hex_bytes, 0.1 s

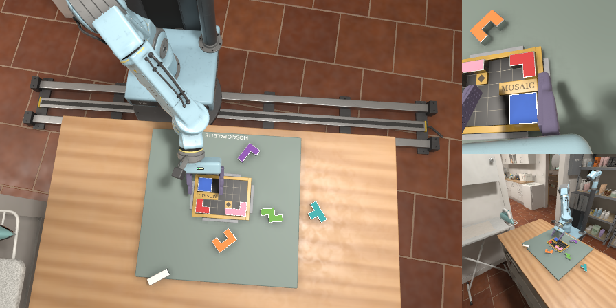R -111 963 119, -1 55 -83, -100 1 2, 71. Base. Camera 1028, -1 98 22, 100 1 0

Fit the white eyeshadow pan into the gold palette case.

8A387D8B685E7FB7BE040800800800
